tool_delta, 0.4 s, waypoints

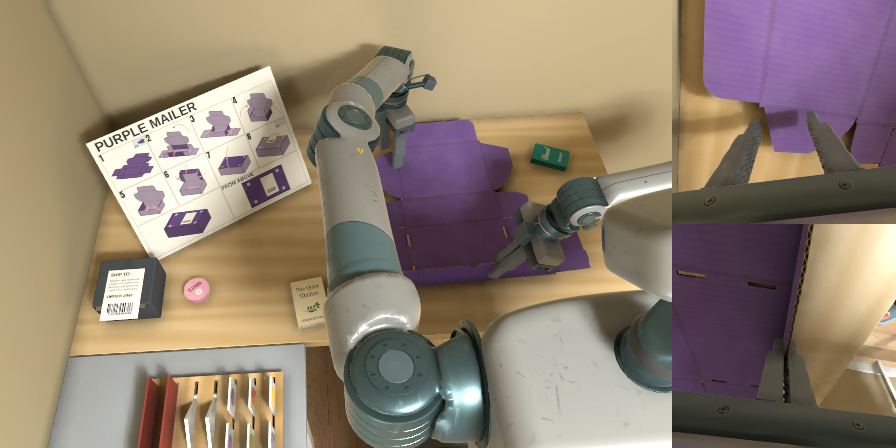R 303 1039 574, -42 91 -3, 8 1 -100, 3. L 102 1031 901, 2 100 -6, 39 -7 -92, 60. Base. Camera 1081, -3 83 56, 100 3 0

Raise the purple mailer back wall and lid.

R501500501499500501498 L501506534500500500500
